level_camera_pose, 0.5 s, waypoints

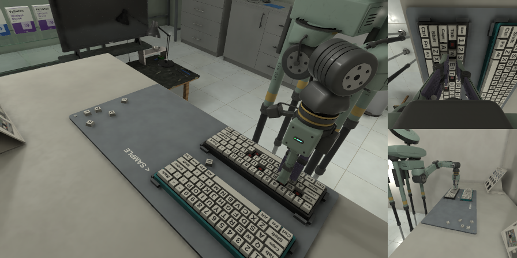R 235 374 335, 0 100 0, -70 0 -72, 15. Camera 440, 5 62 78, 100 -8 0
R559594334500600500430500428015

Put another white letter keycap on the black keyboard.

R559596334500600500430500429013
